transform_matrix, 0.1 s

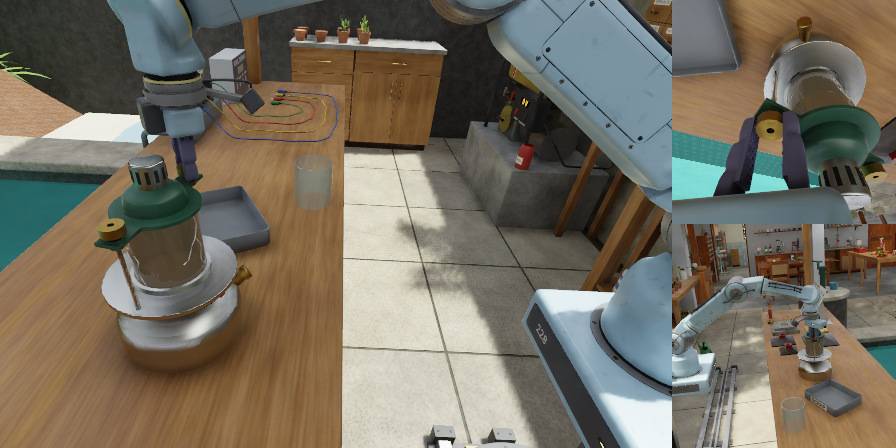R 700 -118 233, 0 0 -100, -59 81 0, 23. Base. Camera 504 343 460, -1 -84 -55, -100 -2 5
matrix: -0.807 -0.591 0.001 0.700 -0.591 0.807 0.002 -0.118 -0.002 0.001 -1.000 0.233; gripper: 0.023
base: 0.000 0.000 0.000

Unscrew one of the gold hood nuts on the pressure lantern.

matrix: -0.464 -0.886 0.004 0.697 -0.886 0.464 0.002 -0.124 -0.003 -0.003 -1.000 0.232; gripper: 0.014
